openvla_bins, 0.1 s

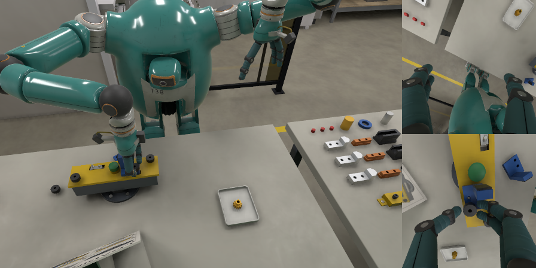R -192 92 729, -2 71 71, -9 -71 70, 27, tips 0 -23 145, 12 22 146, -12 21 146. L 181 -201 771, -2 72 70, -81 40 -43, 126, tips 0 75 145, 12 -74 147, -12 -74 147. Base. Camera 1548, 2 -71 -70

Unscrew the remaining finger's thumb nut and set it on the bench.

128 128 128 127 156 155 65 128 128 128 128 128 128 128 128 128 128 128 128 128 128 128 255 128 128 128 128 128 128 128 128 128 128 128 128
